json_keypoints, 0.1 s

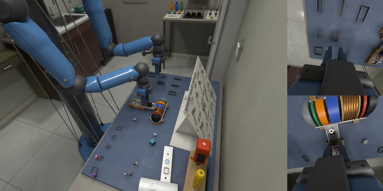R 417 28 904, 1 1 -100, -1 -100 -1, 24. L 424 274 953, 0 0 -100, -1 -100 0, 22. Base. Camera 691 -586 1566, -31 67 -68, 93 35 -8
{"right": {"points": [415.9, 27.3, 1024.1, 417.2, 49.9, 904.2, 416.8, 6.0, 904.0]}, "left": {"points": [423.9, 274.2, 1072.6, 423.8, 253.2, 952.6, 424.2, 295.2, 952.6]}, "base": [0.0, 0.0, 0.000]}

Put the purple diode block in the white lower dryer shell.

{"right": {"points": [411.9, -3.3, 1046.8, 410.9, 19.1, 926.9, 412.8, -24.7, 926.7]}, "left": {"points": [423.8, 274.2, 1072.6, 423.7, 253.2, 952.6, 424.1, 295.2, 952.6]}}
